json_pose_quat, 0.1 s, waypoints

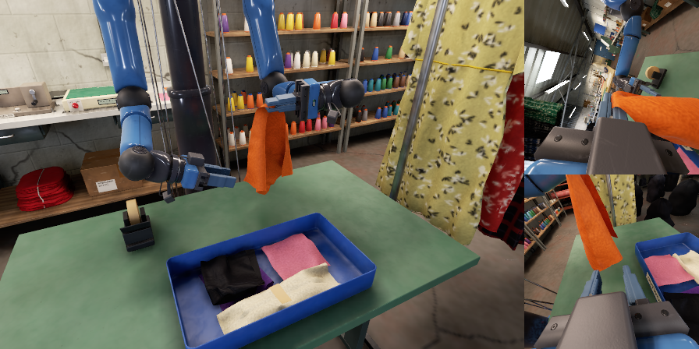R 472 -42 170, 3 93 -37, 100 -3 0, 40. L 457 92 342, -17 -98 -7, -12 9 -99, 6. Base. Camera 1112 -232 548, -79 36 -49, 42 91 -1
{"right": {"position": [0.472, -0.042, 0.170], "rotation": [0.388, -0.595, -0.576, -0.403], "gripper": 0.040}, "left": {"position": [0.457, 0.092, 0.342], "rotation": [0.104, -0.013, -0.730, 0.676], "gripper": 0.006}, "base": [0.000, 0.000, 0.000]}

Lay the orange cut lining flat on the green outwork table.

{"right": {"position": [0.469, -0.040, 0.170], "rotation": [0.384, -0.603, -0.565, -0.412]}, "left": {"rotation": [0.109, -0.008, -0.730, 0.675], "gripper": 0.005}}
